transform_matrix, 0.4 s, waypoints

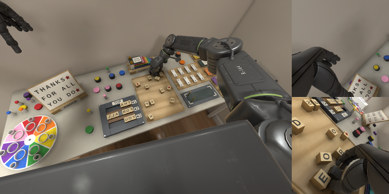R 575 -183 28, 0 0 -100, -24 97 0, 32, tips 13 17 104, 20 62 105, 5 62 105, -8 34 55, -18 33 50. L 482 260 393, 0 0 -100, -100 0 0, 81, tips 13 10 103, 18 -89 104, 3 -90 105, -11 -90 102, -24 -88 86. Base. Head -13 61. Camera 118 -14 589, 47 -10 -88, -22 -98 0
right matrix: -0.972 -0.236 -0.001 0.575 -0.236 0.972 -0.001 -0.183 0.002 -0.001 -1.000 0.028; gripper: 0.032; thumb: 0.013 0.017 0.104; index: 0.020 0.062 0.105; middle: 0.005 0.062 0.105; ring: -0.008 0.034 0.055; little: -0.018 0.033 0.050
left matrix: 0.000 -1.000 -0.002 0.482 -1.000 0.000 -0.001 0.260 0.001 0.002 -1.000 0.393; gripper: 0.081; thumb: 0.013 0.010 0.103; index: 0.018 -0.089 0.104; middle: 0.003 -0.090 0.105; ring: -0.011 -0.090 0.102; little: -0.024 -0.088 0.086
base: 0.000 0.000 0.000
head: -0.218 1.070

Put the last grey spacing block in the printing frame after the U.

right matrix: -0.972 -0.236 -0.001 0.574 -0.236 0.972 -0.001 -0.182 0.001 -0.001 -1.000 0.027; gripper: 0.016; thumb: 0.013 0.025 0.105; index: 0.020 0.052 0.105; middle: 0.005 0.053 0.105
left matrix: 0.000 -1.000 -0.001 0.482 -1.000 0.000 0.000 0.260 0.000 0.001 -1.000 0.393
